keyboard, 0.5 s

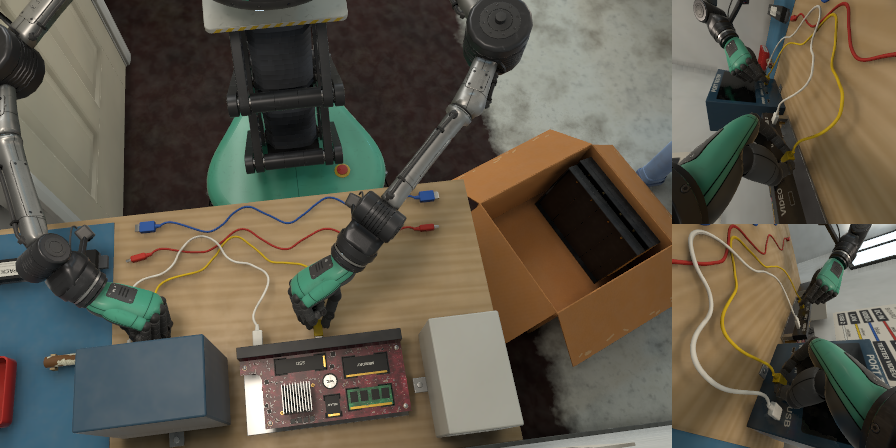R -292 950 178, 9 81 -58, 99 -5 9, 2, tips 13 35 124, 16 58 125, 6 45 62, -10 43 56, -22 42 50. L -29 949 214, 6 81 -59, 99 5 16, 3, tips 14 -33 124, 16 -58 125, 7 -45 63, -10 -43 56, -22 -42 51. Base. Camera 1004, 0 93 38, 100 0 0

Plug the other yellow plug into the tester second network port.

R> r1 s4 x2 L> d1 s4 x3 thumb 1 -15 -8 index 2 14 -8
